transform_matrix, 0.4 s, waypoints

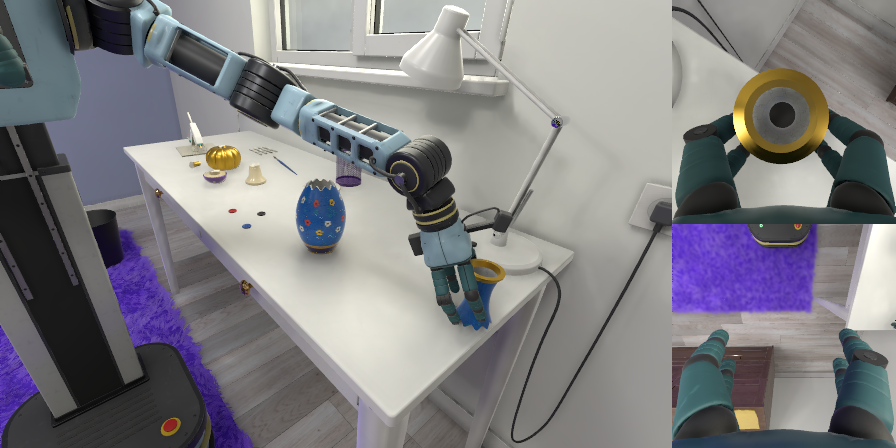R 554 27 366, 0 0 -100, 0 100 0, 112, tips 19 -66 131, 19 66 131, -19 66 131, -19 -66 131. L 635 520 37, 37 24 -90, 54 -84 0, 59, tips 18 38 131, 19 -37 131, -19 -37 131, -19 37 131. Camera 817 103 371, -68 57 -46, 64 77 2
right matrix: -1.000 0.000 -0.002 0.554 0.000 1.000 -0.002 0.027 0.002 -0.002 -1.000 0.366; gripper: 0.112; thumb: 0.019 -0.066 0.131; index: 0.019 0.066 0.131; middle: -0.019 0.066 0.131; ring: -0.019 -0.066 0.131
left matrix: 0.760 0.535 0.369 0.635 0.480 -0.845 0.238 0.520 0.439 -0.004 -0.898 0.037; gripper: 0.059; thumb: 0.018 0.038 0.131; index: 0.019 -0.037 0.131; middle: -0.019 -0.037 0.131; ring: -0.019 0.037 0.131

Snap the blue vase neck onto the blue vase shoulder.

right matrix: -1.000 0.000 -0.003 0.554 0.000 1.000 -0.002 0.028 0.003 -0.002 -1.000 0.366
left matrix: 0.759 0.536 0.371 0.634 0.479 -0.844 0.240 0.520 0.441 -0.004 -0.897 0.034; gripper: 0.051; thumb: 0.018 0.029 0.131; index: 0.019 -0.028 0.131; middle: -0.019 -0.029 0.131; ring: -0.019 0.029 0.131
